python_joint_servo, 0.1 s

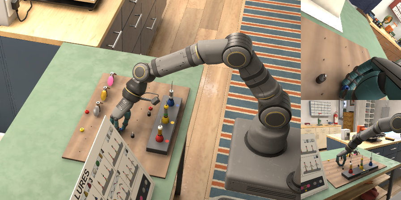R joints -5 28 -2 94 45 40 -77, 552 115 22, 0 0 -100, 65 76 0, 7, tips 13 29 105, 20 49 106, 5 49 105. Torso joints 448. Base. Camera 215 1253 1232, 15 -72 -67, -97 -23 3
arm.servo_j([-0.083, 0.488, -0.032, 1.637, 0.782, 0.696, -1.343])
arm.gripper.move(0.007)
arm.move_thumb(0.013, 0.029, 0.105)
arm.move_index(0.020, 0.049, 0.106)
arm.move_middle(0.005, 0.049, 0.105)
torso.move(0.448)
base.move(0.000, 0.000, 0.000)

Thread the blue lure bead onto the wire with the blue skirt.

arm.servo_j([-0.107, 0.409, -0.067, 1.674, 0.747, 0.696, -1.246])
arm.gripper.move(0.000)
arm.move_thumb(0.014, 0.036, 0.103)
arm.move_index(0.020, 0.045, 0.105)
arm.move_middle(0.005, 0.047, 0.105)
